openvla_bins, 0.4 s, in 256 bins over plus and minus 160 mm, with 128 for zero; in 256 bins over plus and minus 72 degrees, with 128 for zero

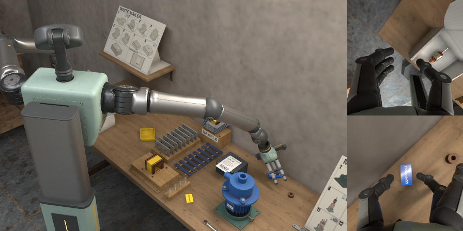R 510 264 1892, 46 71 54, 8 57 -82, 50, tips 0 -35 145, 23 102 129, 0 33 146, -23 102 129. L -649 -139 2229, 1 78 63, 100 6 -8, 50, tips 0 35 145, 23 -32 146, 0 -33 147, -23 -33 147. Base. Camera 2160, 2 -81 -58

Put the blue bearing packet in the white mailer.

128 137 134 128 128 128 106 128 128 128 128 128 128 128 128 128 128 128 128 128 128 128 128 128 128 102 128 128 128 128 128 128 128 128 128 128 128 128 128 128 128
